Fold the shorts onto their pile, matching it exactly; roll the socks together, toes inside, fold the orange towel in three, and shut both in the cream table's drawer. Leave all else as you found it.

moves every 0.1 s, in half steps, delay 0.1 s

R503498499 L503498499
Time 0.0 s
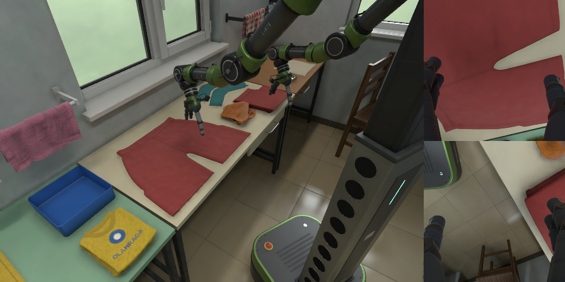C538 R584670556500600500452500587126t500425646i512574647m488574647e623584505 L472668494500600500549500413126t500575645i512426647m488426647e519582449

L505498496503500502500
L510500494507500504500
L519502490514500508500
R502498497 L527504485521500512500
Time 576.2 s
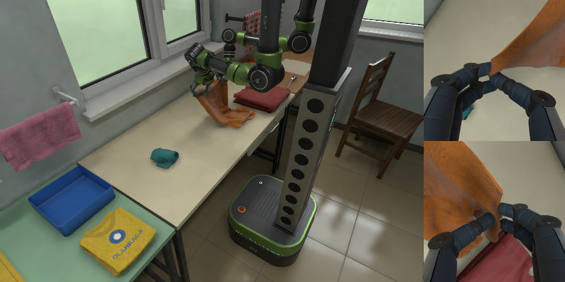C538 R503655582469593521470470590003t500492642i512512645m488512645e598596560 L474652534466591523594530518000t500503641i512492645m488498643e543596463

hold
hold
hold
hold
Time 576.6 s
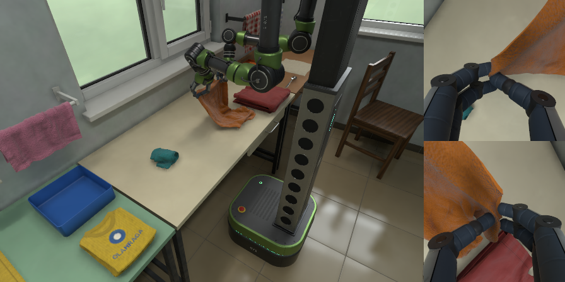C538 R503655582469593521470470590003t500492642i512512645m488512645e598596560 L474652534466591523594530518000t500503641i512492645m488498643e543596463

hold
hold
hold
R499488502501502503500 L499488502501500503500
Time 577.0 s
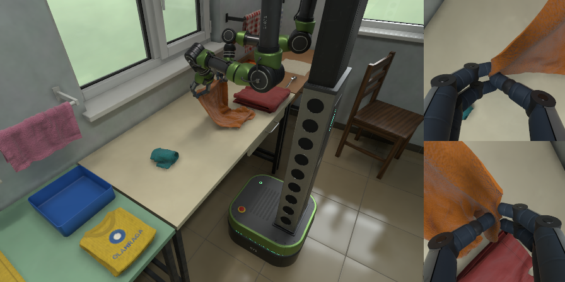C538 R503655582469593521470470590003t500492642i512512645m488512645e598596560 L474652534466591523594530518000t500503641i512492645m488498643e543596463

R497478505503502506500 L498478503504500505500
R495464509504502509500 L493462508507500508500
R494454510506502513500 L491452511507498511500
R490444513507504516500 L488440514509498512500
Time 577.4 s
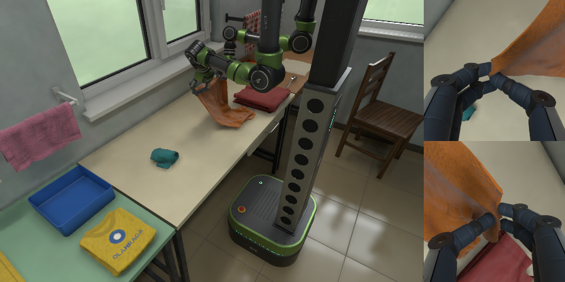C538 R502650583466591523472467590003t500492642i512512645m488512646e598596560 L473647535463589525593533519000t500503641i512492645m488498643e544596463

R489438515509504517500 L487434515511498513500
R487434515509506517500 L484432516512498516500
R486434517508504518500 L483432518512498516500
R486434517508504518500 L481432517512498516500
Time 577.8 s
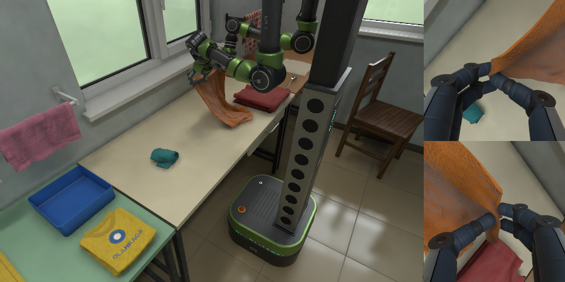C538 R500639586458586528478460589003t500493641i512512645m488512646e601596559 L470635538455584530589539523000t500503641i512492645m488498643e544596462

R486436517508504518500 L481430517512498516500
R484436516511504518500 L481430517512498516500
R484436516511504518500 L483432518512498516500
R483436518511502518500 L481434517512500516500
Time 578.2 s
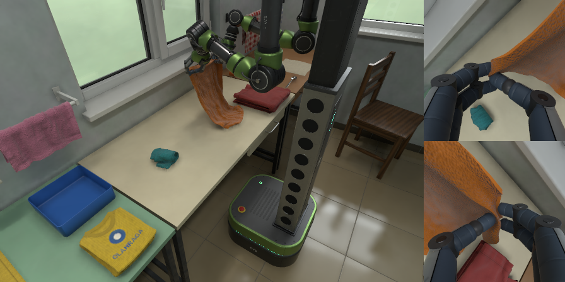C538 R496626590448578535486452587002t500493641i512512646m488513646e602596559 L465621542446576536584547527000t500503641i512492645m488498643e543596463

R483436518509502517500 L480434519512500516500
R481436517509502517500 L478432518512500516500
R481436517509502517500 L477432519512500516500
R480436519511502518500 L477434519512500516500
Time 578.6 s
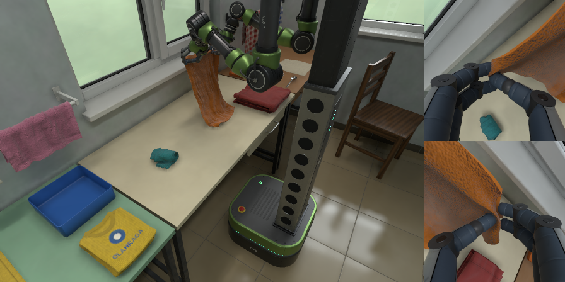C538 R492616593442571539491447584002t500493641i512512646m488513646e601596559 L462611545440569540580552530000t500503641i512492645m488498643e542596464

R480438519511502518500 L477434519512498516500
R480438519511502518500 L477434519512498516500
R478438518509500517500 L477434519512500516500
R478442518509500517500 L478440518510500515500
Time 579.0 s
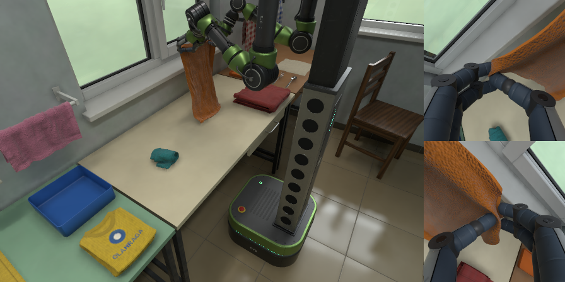C538 R488604596435562544498441581002t500493641i512512646m488513646e598596560 L457599549433560544574557535000t500503641i512492645m488498643e538596467

R481448517507500516500 L478446518511500513500
R486458513506502513500 L483456513507500511500
R490468510506502510500 L490466510507500508500
R495482504 L495480504
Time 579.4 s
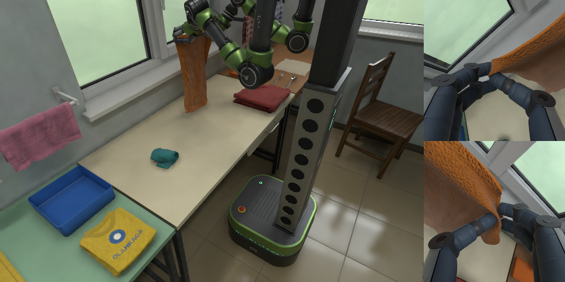C538 R484595600430553547504438578002t500494641i512512646m488513646e595596561 L453589552429551548569561538000t500502641i512492645m488498643e534596470

hold
hold
hold
R503498499
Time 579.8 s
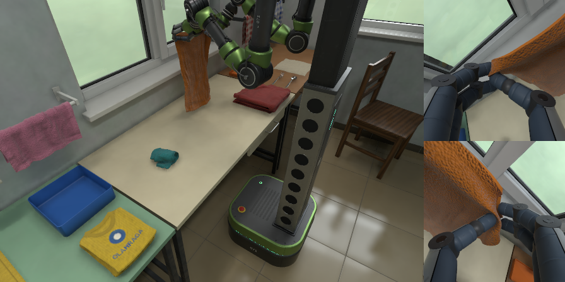C538 R484594600429552547505437577002t500494641i512512646m488513646e595596561 L452588552428550548569561539000t500502641i512492645m488498643e534596471

hold
hold
hold
L503498499
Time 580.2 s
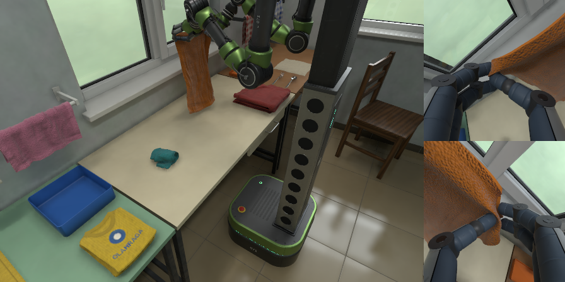C538 R484594600429552547505437577002t500494641i512512646m488513646e595596561 L452588552428550548569561539000t500502641i512492645m488498643e534596471

hold
hold
hold
hold
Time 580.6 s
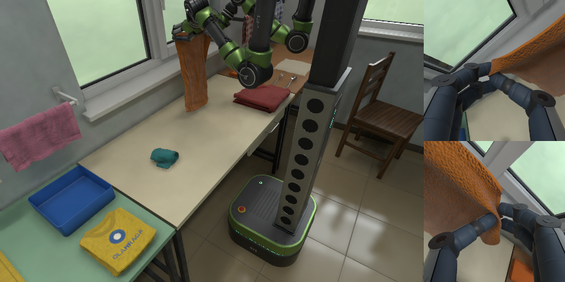C538 R484594600429552547505437577002t500494641i512512646m488513646e595596561 L452588552428550548569561539000t500502641i512492645m488498643e534596471

hold
hold
hold
hold
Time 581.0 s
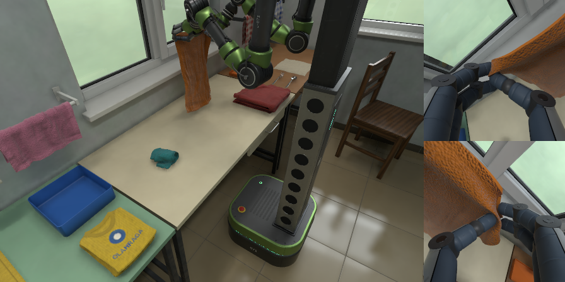C538 R484594600429552547505437577002t500494641i512512646m488513646e595596561 L452588552428550548569561539000t500502641i512492645m488498643e534596471

hold
hold
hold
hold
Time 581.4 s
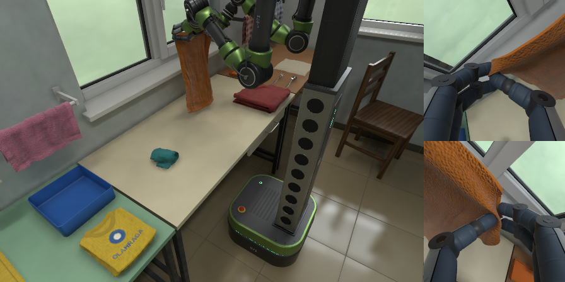C538 R484594600429552547505437577002t500494641i512512646m488513646e595596561 L452588552428550548569561539000t500502641i512492645m488498643e534596471

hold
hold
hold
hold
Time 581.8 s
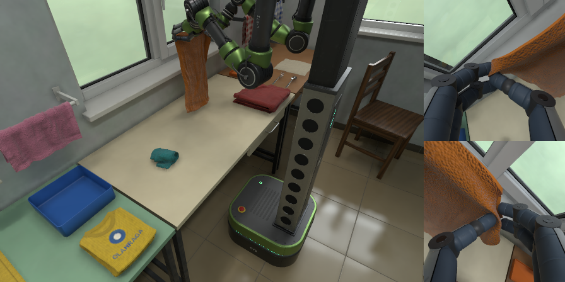C538 R484594600429552547505437577002t500494641i512512646m488513646e595596561 L452588552428550548569561539000t500502641i512492645m488498643e534596471

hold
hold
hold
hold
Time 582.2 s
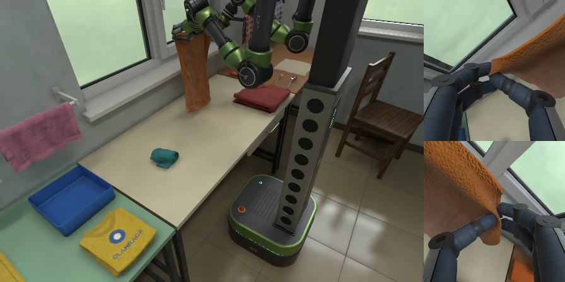C538 R484594600429552547505437577002t500494641i512512646m488513646e595596561 L452588552428550548569561539000t500502641i512492645m488498643e534596471

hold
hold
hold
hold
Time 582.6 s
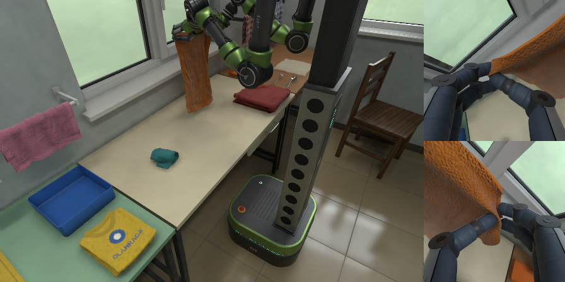C538 R484594600429552547505437577002t500494641i512512646m488513646e595596561 L452588552428550548569561539000t500502641i512492645m488498643e534596471

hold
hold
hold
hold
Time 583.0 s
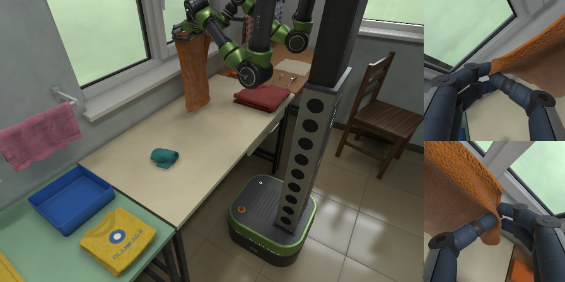C538 R484594600429552547505437577002t500494641i512512646m488513646e595596561 L452588552428550548569561539000t500502641i512492645m488498643e534596471

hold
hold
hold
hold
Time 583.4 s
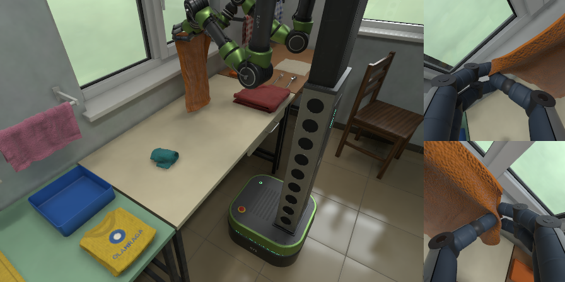C538 R484594600429552547505437577002t500494641i512512646m488513646e595596561 L452588552428550548569561539000t500502641i512492645m488498643e534596471

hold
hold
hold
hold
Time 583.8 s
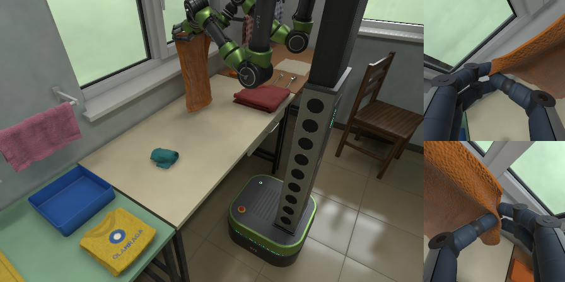C538 R484594600429552547505437577002t500494641i512512646m488513646e595596561 L452588552428550548569561539000t500502641i512492645m488498643e534596471

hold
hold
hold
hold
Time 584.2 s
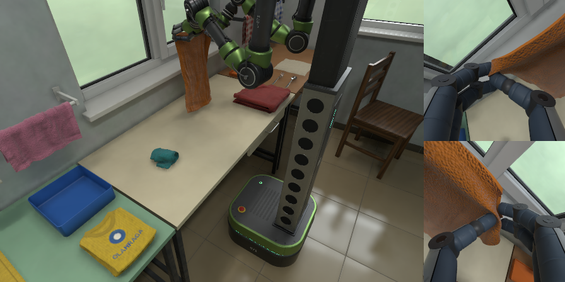C538 R484594600429552547505437577002t500494641i512512646m488513646e595596561 L452588552428550548569561539000t500502641i512492645m488498643e534596471

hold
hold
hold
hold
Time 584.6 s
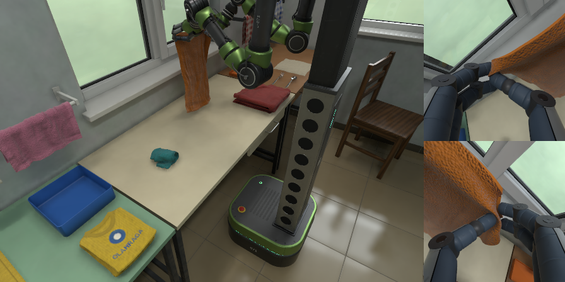C538 R484594600429552547505437577002t500494641i512512646m488513646e595596561 L452588552428550548569561539000t500502641i512492645m488498643e534596471

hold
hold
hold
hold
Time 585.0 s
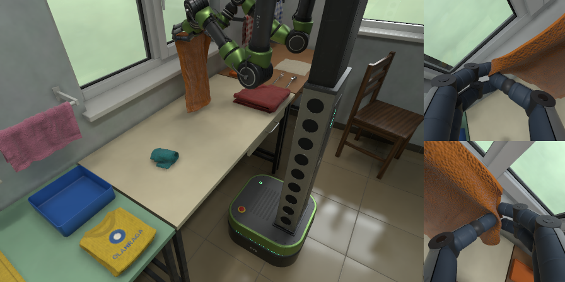C538 R484594600429552547505437577002t500494641i512512646m488513646e595596561 L452588552428550548569561539000t500502641i512492645m488498643e534596471

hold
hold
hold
R504506498499500497500 L504508498498500499500
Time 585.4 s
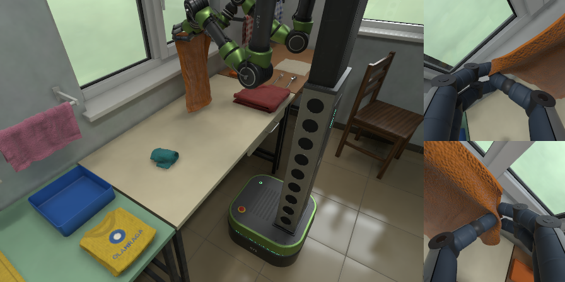C538 R484594600429552547505437577002t500494641i512512646m488513646e595596561 L452588552428550548569561539000t500502641i512492645m488498643e534596471

R505516496 L506518497
R508528493498500496500 L510530494498500496500
R514538492496500495500 L512540491497500494500
R518544489495500493500 L516546488497500494500
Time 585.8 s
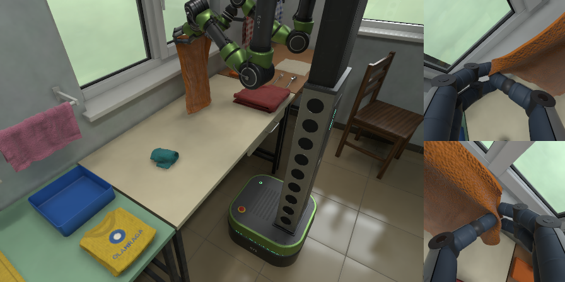C538 R485598599430554547504438578002t500494641i512512646m488513646e596596561 L453592552429552548570561538000t500502641i512492645m488498643e535596470

R521548487495500493500 L520550486495500493500
R523550483495500493500 L525552484495500493500
R526548483495500493500 L526550483493500492500
R530546480493500492500 L530548480493500492500
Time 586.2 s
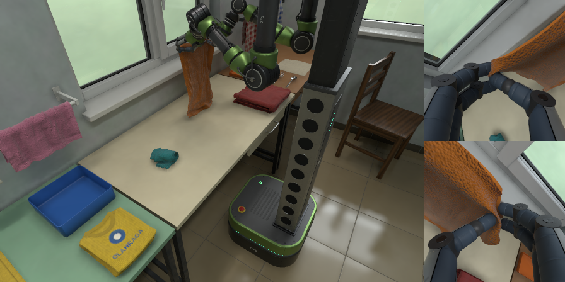C538 R488607597433559545501440580002t500494641i512512646m488513646e600596559 L457601550432557546573558536000t500502641i512492645m488498643e539596466

R534544478493498492500 L534544478493500492500
R536542477493500492500 L537544475494500490500
R538542474493500492500 L538542474496500491500
R541542473494500490500 L540540475495500493500
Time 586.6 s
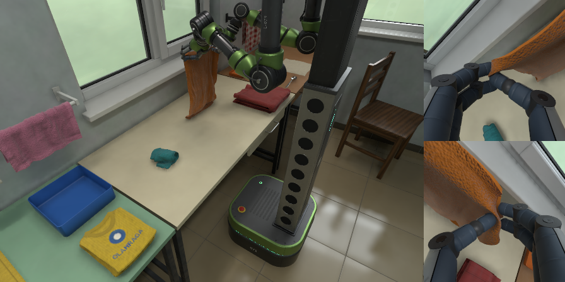C538 R495616593437565542497444583002t500493641i512512646m488513646e608596557 L463611545435563543576555534000t500503641i512492645m488498643e546595460

R541542473494500490500 L541540473493500492500
R540542475495500493500 L541540473493500492500
R540540475495500493500 L541542473494500490500
R540542475493500492500 L540542475494500490500
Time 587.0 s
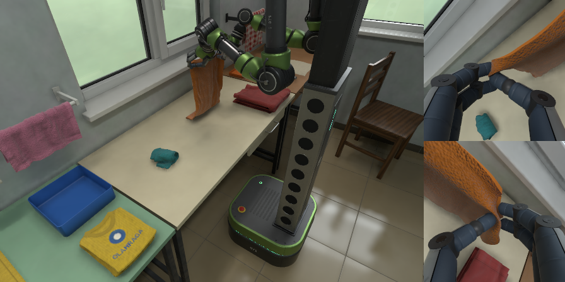C538 R502624588440570540494447585002t500493641i512512646m488513646e614595555 L470619540439568541579552532000t500503641i512492645m488498643e551594455

R538542474493500492500 L538542474493500492500
R537542475493500492500 L537542475493500492500
R537542475494500490500 L537542475493500492500
R537542475494500490500 L537542475496500491500
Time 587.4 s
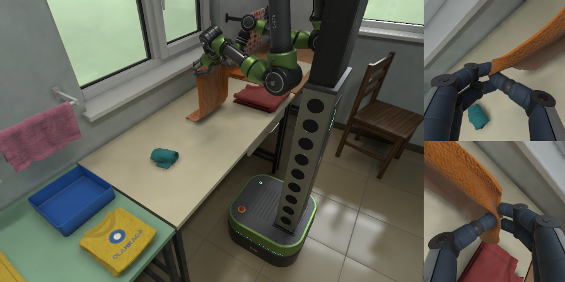C538 R509632583445575537491451587002t500493641i512512646m488513646e620593554 L477626536443573538582549530000t500503641i512492645m488498643e555593450

R537542475493500492500 L537542475494500490500
R537542475493500492500 L537542475494500490500
R537542475493500492500 L537542475493500492500
R537542475493500492500 L537542475493500492500
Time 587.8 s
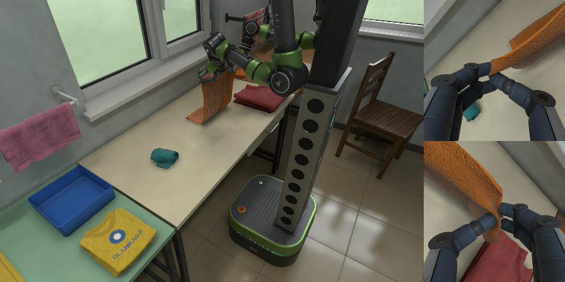C538 R515639579448578534489454588002t500493641i512512646m488513646e624592553 L483634532447577536585545528000t500503641i512492645m488498643e558591447

R537542475493500492500 L537542475493500492500
R539542476494500490500 L537542475493500492500
R537542475494500490500 L537542475496500491500
R537542475493500492500 L537542475496500491500
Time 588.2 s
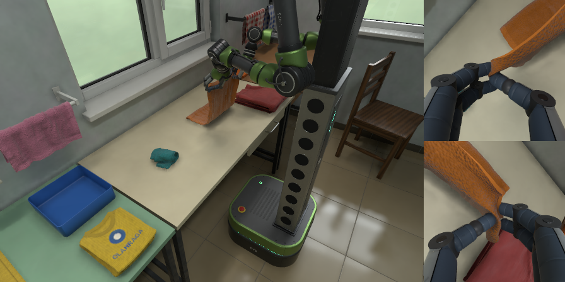C538 R521647575453582531487458590002t500493641i512512646m488513646e628591553 L490641527451581532587542527000t500502641i512492645m488498643e561590443

R537544475493500492500 L537542475494500490500
R537542475493500492500 L537542475493500492500
R537542475494500490500 L536542474493500492500
R536542477494500490500 L536544474494500490500
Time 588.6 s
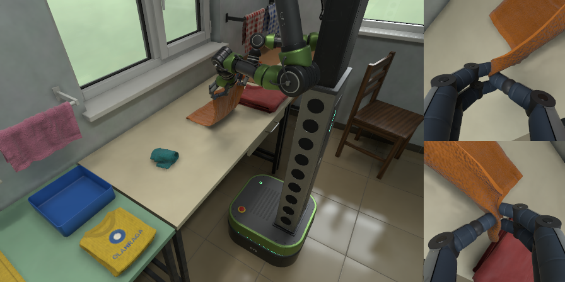C538 R528655570458586528484463591002t500493641i512512646m488513646e632589553 L496649523455584530589538525000t500502641i512492645m488498643e564588440

R536542477493500489500 L537542475493500489500
R537542475492500491500 L536542477493500489500
R537542475492500491500 L536542477494500490500
R537542475493500492500 L537542475494500490500
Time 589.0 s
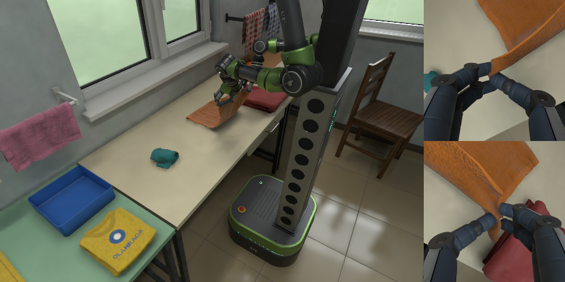C538 R535663566463590524482468593002t500493641i512512646m488512646e635588553 L503657518461588526591533524000t500502641i512492645m488498643e565586437

R536542477494500490500 L537542475494500490500
R534540478494500490500 L535540476493500492500
R530536480493500492500 L530536480493500492500
R523528483495500493500 L523528483
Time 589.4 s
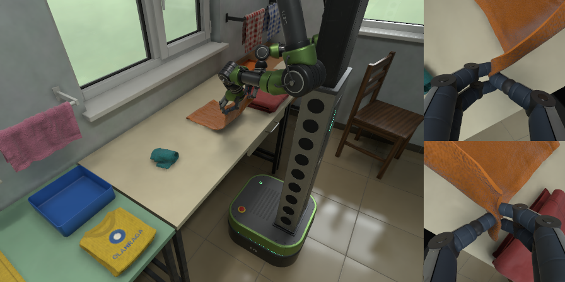C538 R541670561469593521480472594002t500493641i512512645m488512646e636588554 L510665514466591522593529523000t500502641i512492645m488498643e566585435

R519520488 L519520488496500495500
R511512493 L511512493
R506506497498500499500 L505504496499500497500
hold
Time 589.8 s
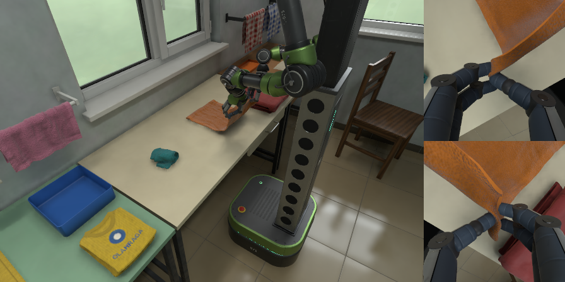C538 R544674559471594520480474594002t500493641i512512645m488512646e637588555 L513669512469593520594527522000t500502641i512492645m488498643e565585433

L500500500
hold
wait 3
R497498501 L499498502
hold
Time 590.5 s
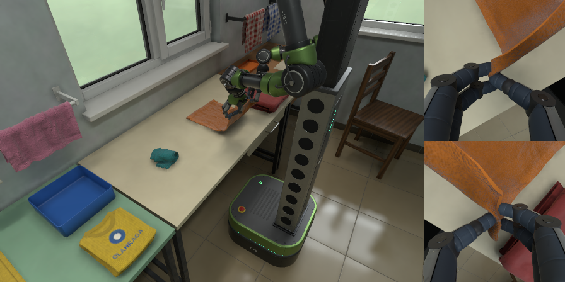C538 R545674559471594519480475595002t500493641i512512645m488512646e637588555 L513669512469593520594526522000t500502641i512492645m488498643e566585434

hold
R500500500
L500500500
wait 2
R501506503498500499500 L497502505
R500512507498500496500 L496506511497502498500
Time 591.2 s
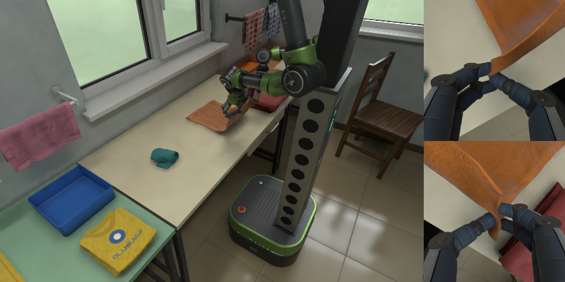C538 R544674559471594519480475595002t500493641i512512645m488512646e637588555 L513669512469593520594526522000t500502641i512492645m488498643e565585434

R500520512495502493500 L491510520494504494500
R500524516493502492500 L488512525493504492500
R498528520492504491500 L483512529493504489500
R498528520493504489500 L481512533491504488500
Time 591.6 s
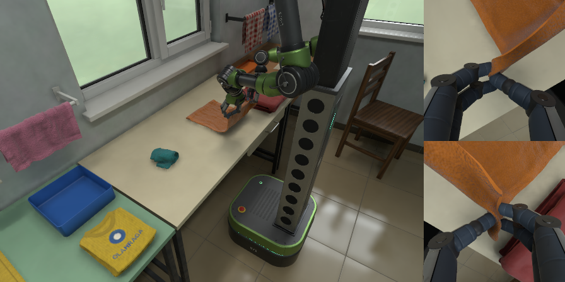C538 R544678562475596516479479596002t500493641i512512645m488512646e634589553 L511670516473595518595524519000t500502641i512492645m488498643e562588438

R494524519493504489500 L478512534490504490500
R494520519493504489500 L477512533492504491500
R489514519493502489500 L476512530493504492500
R486510520494502490500 L472510528495502493500
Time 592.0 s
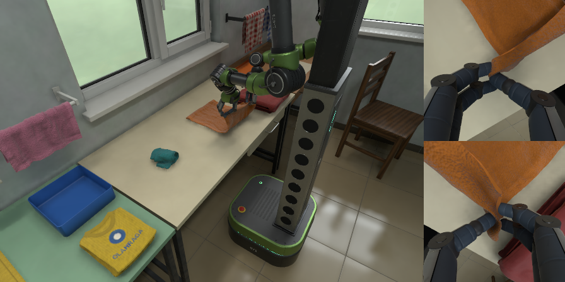C538 R543683566483598511481486597002t500493641i512511645m488512646e625592551 L507673522480597513597518515000t500502641i512492645m488498643e553593448

R482506520495502493500i500483492 L470510529495500493500
R480504519495502493500 L470508529495500493500
R480506519495502493500 L471508527497500494500
R479506520495502493500 L471510527497500494500
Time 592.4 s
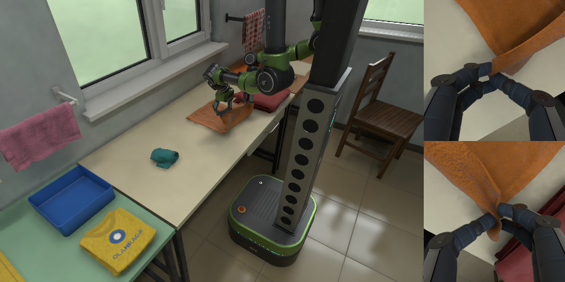C538 R540684569488599508481490598002t500493641i512511645m488512646e617594553 L501675527485598510598514515000t500502641i512492645m488498643e547595457

R480506519495502493500 L472512525496500495500
R483508518495502493500 L473514524494500494500
R484510516495500493500 L475518523494502494500
R484512516495500493500 L475520523497502494500
